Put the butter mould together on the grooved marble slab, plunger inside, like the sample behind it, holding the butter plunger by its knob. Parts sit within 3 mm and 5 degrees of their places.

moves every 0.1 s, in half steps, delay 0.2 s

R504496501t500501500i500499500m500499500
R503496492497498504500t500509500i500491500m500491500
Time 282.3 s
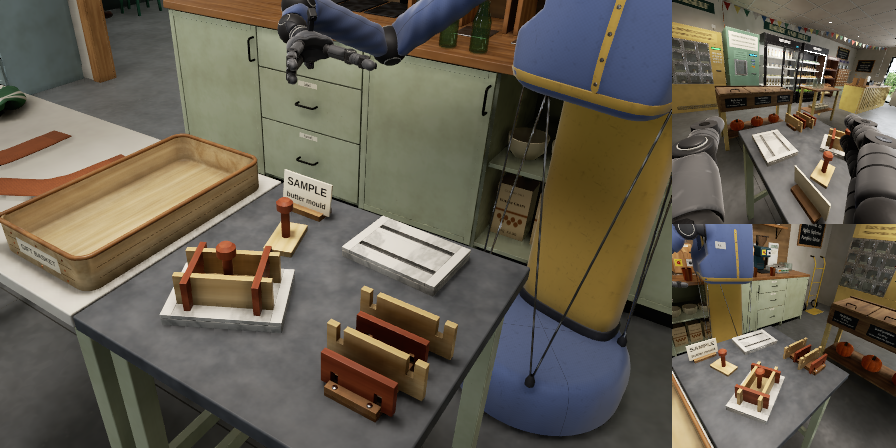C533 R498600571537507407407498463152t500408677i515590678m485590678e545629722

R507496481492494511500t500512500i500488500m500488500
R509494469487490516500t500511500i500489500m500489500
R510494461485486518500t500509499i500490499m500490499
R511494455483484522500t500507500i500489500m500489500
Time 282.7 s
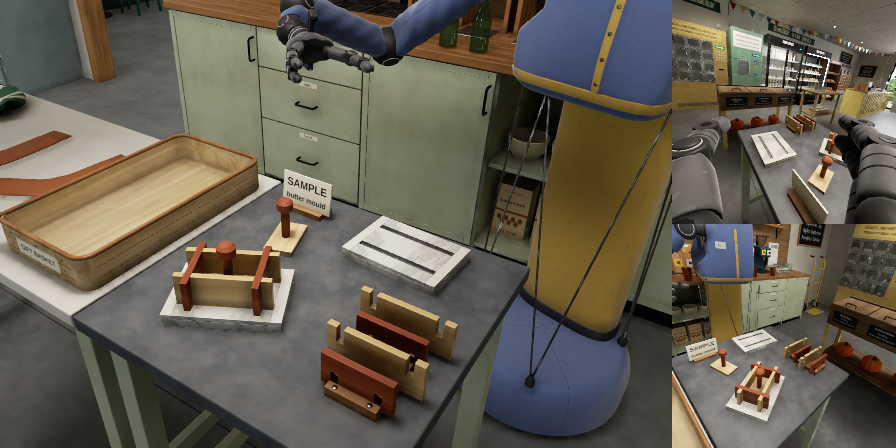C533 R498599569539505408409492460139t500418677i515580679m485580679e544629720

R513494451482484526500t500506500i500489500m500489500
R514494449480482525500t500506500i500489500m500489500
R514494449480482525500t500507500i500489500m500489500
R514496449480482525500t500507500i500489500m500489500
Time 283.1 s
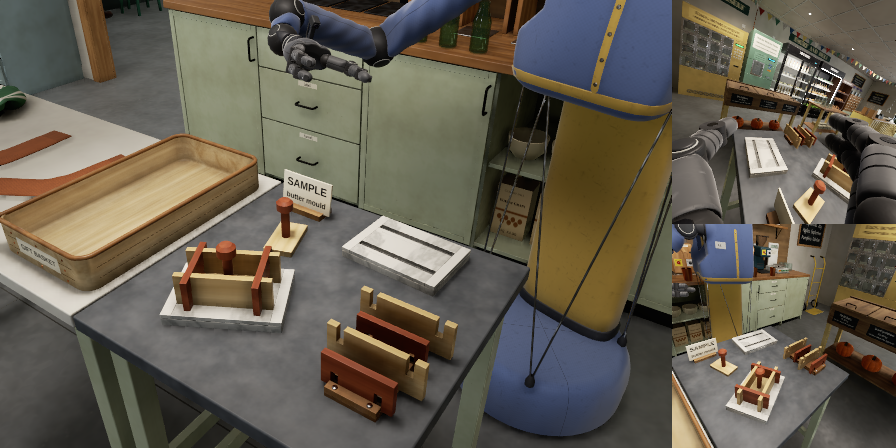C533 R500599559549501413417471452118t500427677i515567678m485567678e535628713

R514496449480484527500t500508500i500489500m500489500
R512496449480484527500t500508500i500489500m500489500
R514498449482482526500t500509500i500488500m500488500
R514498449482482526500t500509500i500488500m500488500
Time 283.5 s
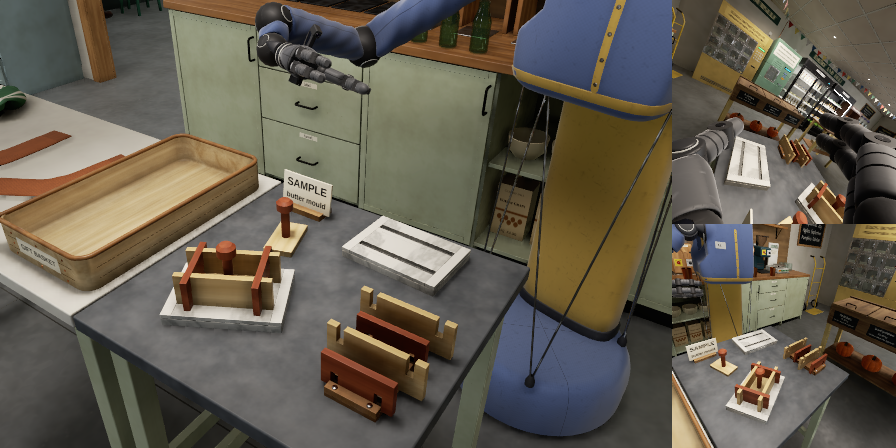C533 R503598548561498421432448449096t500436677i515554678m485554678e524625702

R514500447480482527500t500509500i500488500m500488500
R514500447480482527500t500509500i500488500m500488500
R514500449482482526500t500511500i500488500m500488500
R514502449482484526500t500511500i500487500m500487500
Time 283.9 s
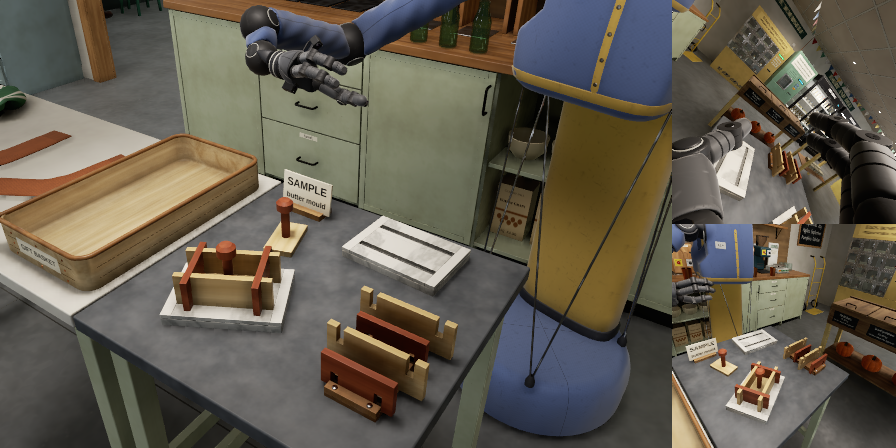C533 R505599538571500430450429450071t500446677i515541678m485541678e513619689

R514504449480484527500t500512500i500487500m500487500
R514504449480482527500t500512500i500494500m500494500
R514502449482482528500t500513500i500495500m500495500
R514504447482482528500t500513500
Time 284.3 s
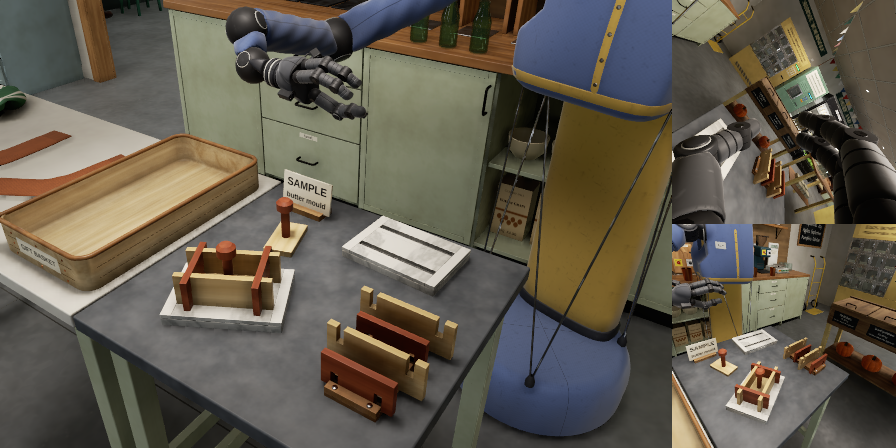C533 R507600527579504439471414457043t500460677i515526678m485526678e503612674

R514506449482482528500t500504499i500495499m500495499
R513506451482484526500t500503500i500499500m500499500e459430439
R515506452482484526500t500506498i500496498m500496498e460420443
R513506453482484528500t500503500i500501500m500501500e460414441
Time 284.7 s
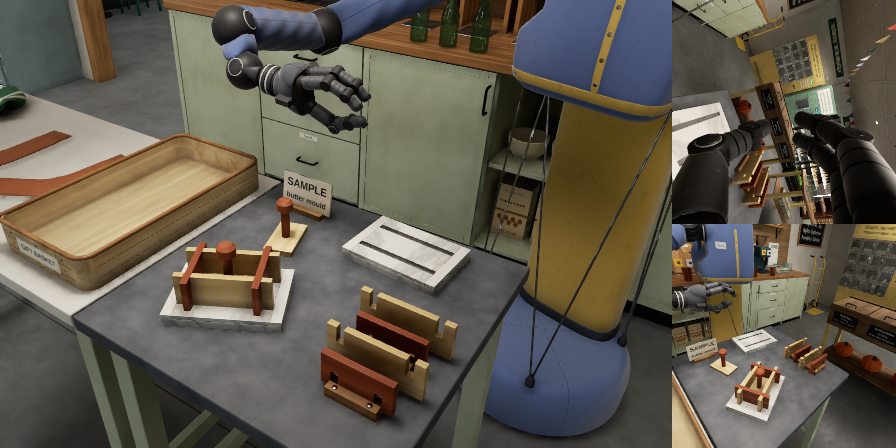C533 R509602516585511449493405468028t500471677i515522678m485522678e494602658

R516508450482482528500t500504499i500498499m500498499e465406438
R516510450482482528500t500508497i500494498m500494498e467400436
R514510449482484528500t500501500i500500501m500500501e473404437
R514512449482484528500t500499501i500503501m500503501e482420431
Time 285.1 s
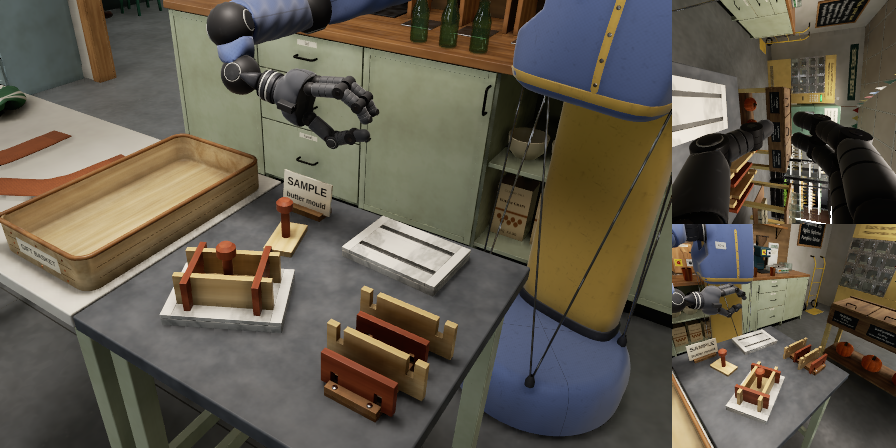C533 R512605506589520458514403483022t500475676i515521677m485521677e486585645

R516512450480484527500
R516514450479484529500
R516514450479482529500
R516516450480482527500
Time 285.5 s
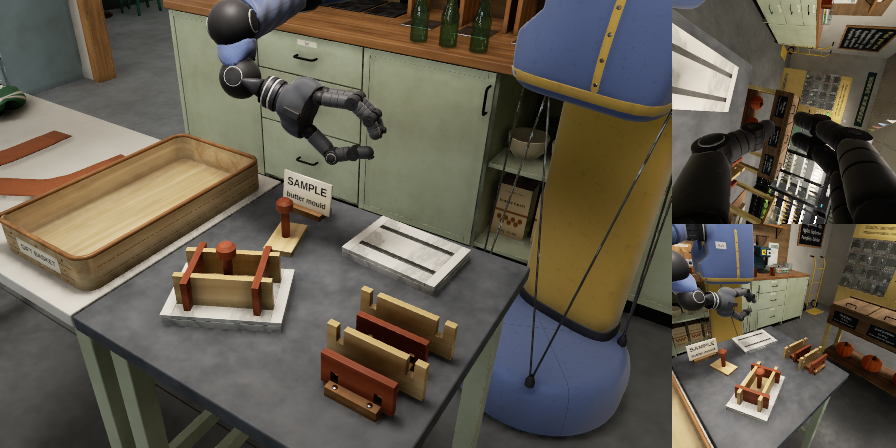C533 R514609495588532465534406501023t500476676i515522678m485522678e482568631

R516516450482482528500
R516518450482484528500
R518516450480484527500
R516520450480482527500
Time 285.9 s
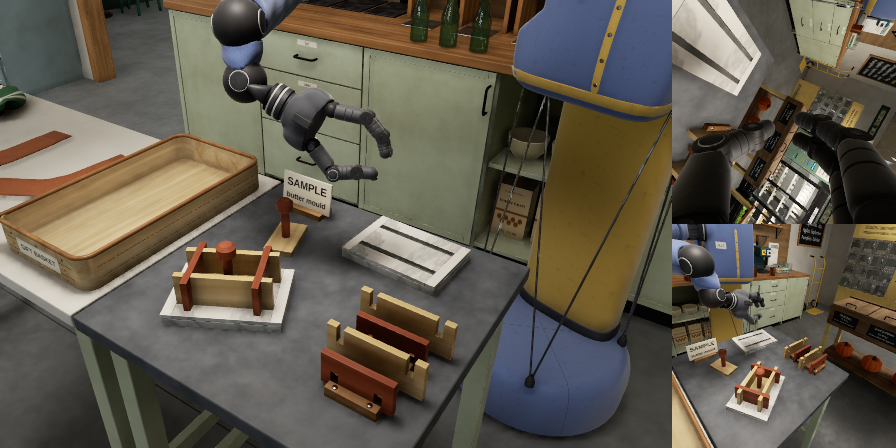C533 R517613484585544472550416520023t500476676i515522678m485522678e482559616

R516520450480482527500
R516520450479484529500
R517522452480484527500
R517520452480484527500
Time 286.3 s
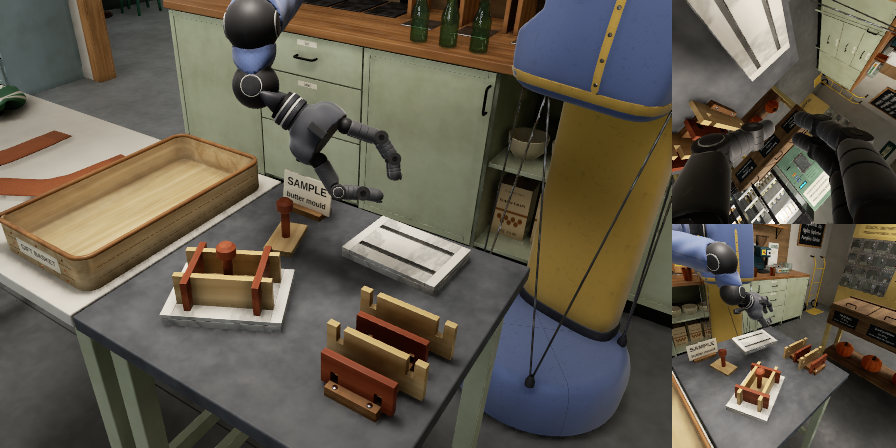C533 R519619472578557475562434542023t500476676i515522678m485522678e485550601

R516524450480484527500
R516524450480482527500
R515526452480482527500
R518528450478484527500
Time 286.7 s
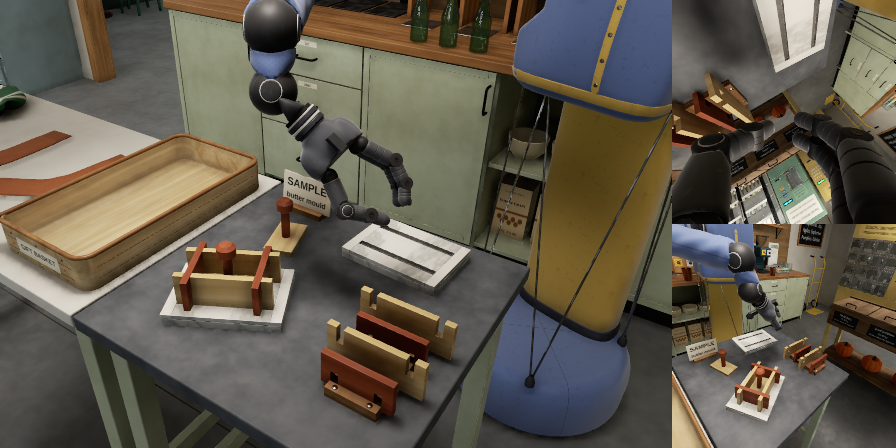C533 R522625461569568476566453559023t500476676i515522678m485522678e488545590

R515528452478484527500
R515528454480484527500
R515528452480484527500
R517526456480486523500
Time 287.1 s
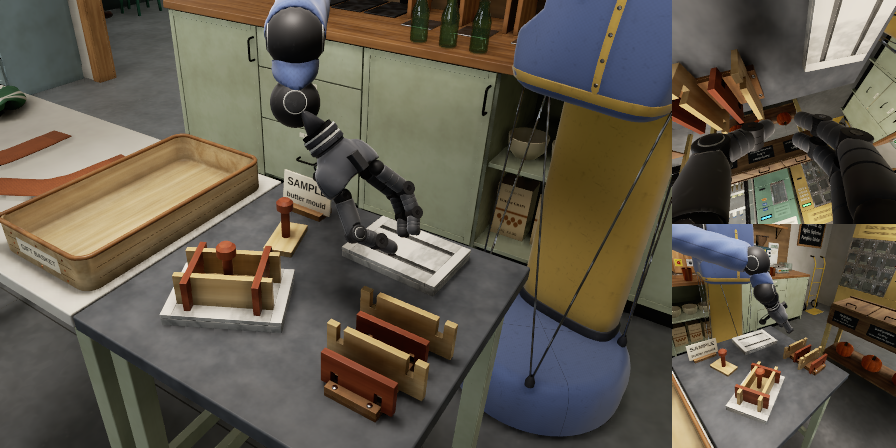C533 R524632451559576473564476573023t500476676i515522678m485522678e492543582

R513522466485490520500
R510516473487492516500
R510514477490492515500
R508512485492494511500
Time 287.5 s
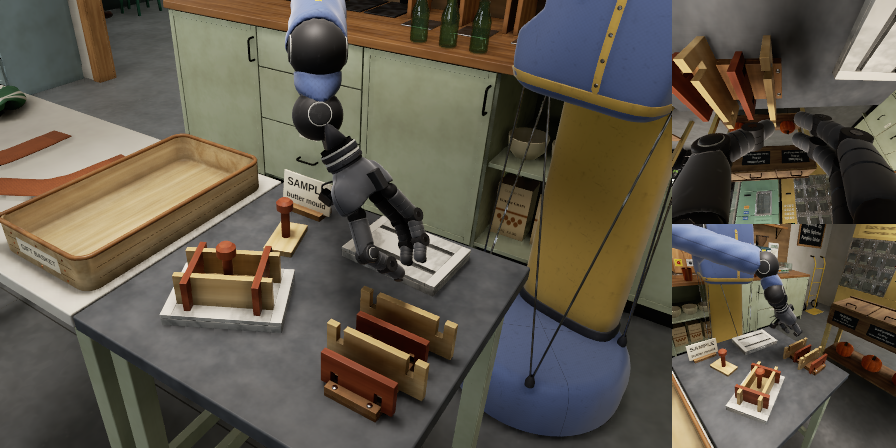C533 R526637442550581469559494581023t500476676i515522678m485522678e494543577

hold
R504498499
hold
hold
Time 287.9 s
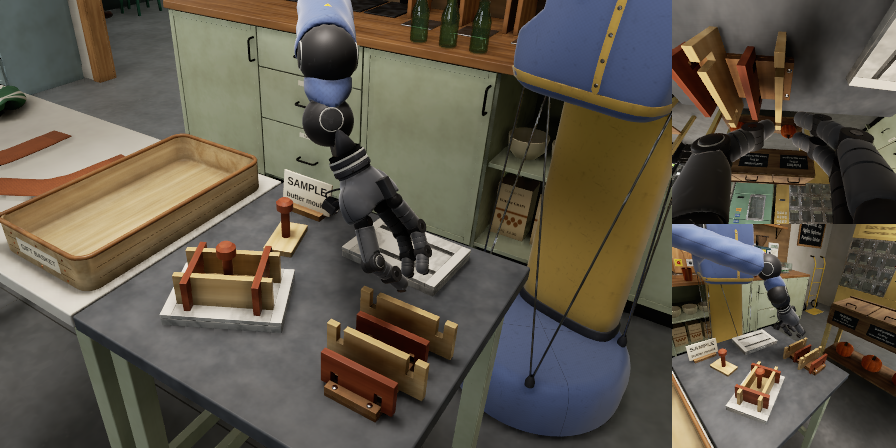C533 R527639440547582468556500583023t500476676i515522678m485522678e495543576

hold
hold
R504496499
R506496499
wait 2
R502498500
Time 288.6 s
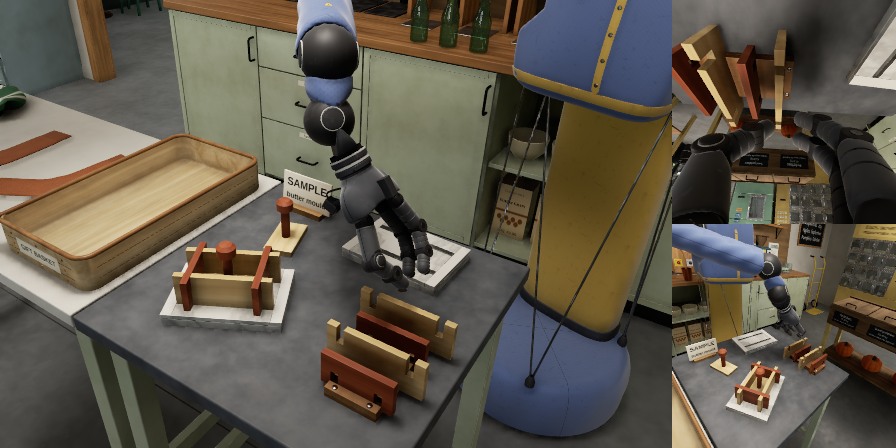C533 R527639440547582468557500582023t500476676i515522678m485522678e495543576

R502500500
R503508494
R504520484
R505540482
R502554486498500500500
R501552492
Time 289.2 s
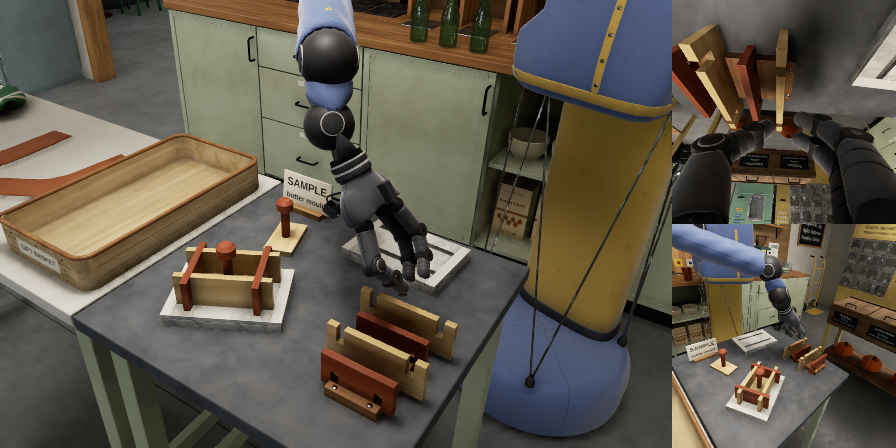C533 R527641439547582468557500582023t500476676i515522678m485522678e496544574

R502542498
R504528501
R502520500
R502510500
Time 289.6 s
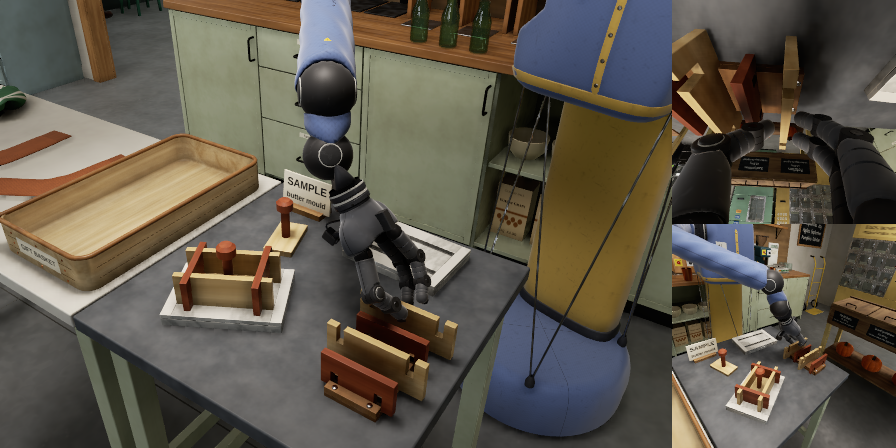C533 R527652437548582467556500583023t500476676i515522678m485522678e497551572

hold
hold
hold
hold
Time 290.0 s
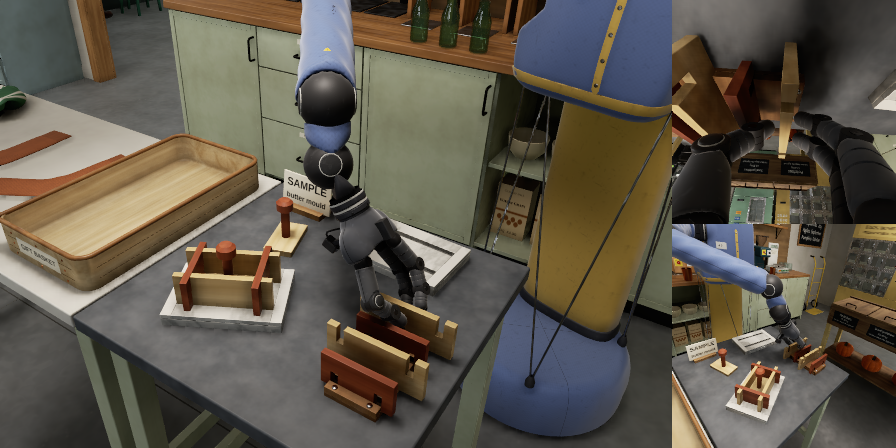C533 R527655437547582467557500583023t500476676i515522678m485522678e498553571

Rt500504500i500495500m500495500
hold
Rt500505500i500495500m500495500
Rt500504500i500495500m500495500
Rt500504500i500495500m500495500
Rt500504500i500495500m500495500
